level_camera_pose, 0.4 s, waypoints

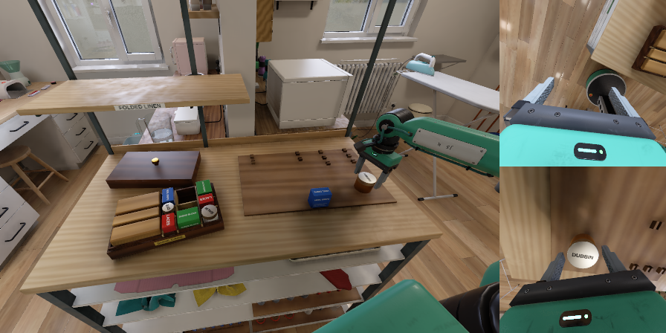R 408 483 532, -1 100 0, -43 -1 90, 74. L -581 273 170, 0 100 0, 92 0 38, 110. Base. Head -23 39. Camera 541, 0 63 77, 100 0 0
R602621383499600500457499590074 L355568292500600500592500538110 B500500500 E500500

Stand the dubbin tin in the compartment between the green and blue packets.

R602621383499600501457499590050
